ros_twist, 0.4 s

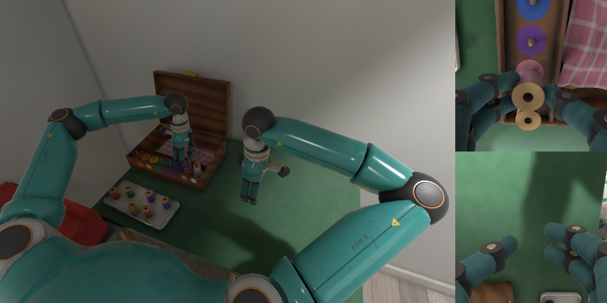R 394 -180 962, 0 0 -100, -99 14 0, 24, tips 0 -21 146, 12 20 146, -12 20 147. L 538 86 893, 0 0 -100, 99 -14 0, 18, tips 0 18 145, 12 -18 147, -12 -17 146. Base. Camera 1 -219 1479, 71 20 -68, 24 -97 -3

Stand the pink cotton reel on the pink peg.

right_twist: {linear: {x: 0.000, y: 0.000, z: 0.000}, angular: {x: 0.00, y: 0.00, z: 0.00}}
right_gripper: {position: 0.024}
right_thumb: {thumb_x: 0.000, thumb_y: 0.000, thumb_z: 0.000}
right_index: {index_x: 0.000, index_y: 0.000, index_z: 0.000}
right_middle: {middle_x: 0.000, middle_y: 0.000, middle_z: 0.000}
left_twist: {linear: {x: 0.000, y: 0.000, z: -0.024}, angular: {x: 0.00, y: 0.00, z: 0.00}}
left_gripper: {position: 0.003}
left_thumb: {thumb_x: 0.000, thumb_y: 0.000, thumb_z: 0.000}
left_index: {index_x: 0.000, index_y: 0.000, index_z: 0.000}
left_middle: {middle_x: 0.000, middle_y: 0.000, middle_z: 0.000}
cmd_vel: {linear: {x: 0.000, y: 0.000}, angular: {z: 0.000}}
